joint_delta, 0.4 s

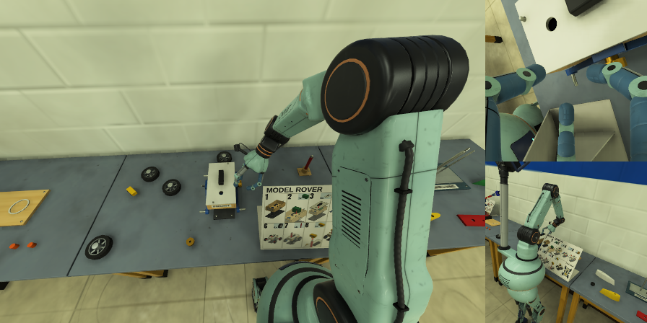R joints -7 28 112 39 57 38, 386 182 202, -27 50 -82, 44 -70 -57, 48, tips 0 -32 147, 28 16 146, -27 16 146. Torso joints 322. Base. Camera 43 205 767, 62 -4 -78, -7 -100 0

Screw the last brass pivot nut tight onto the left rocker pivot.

R399462508421446350501t500499500i500500500m499501500
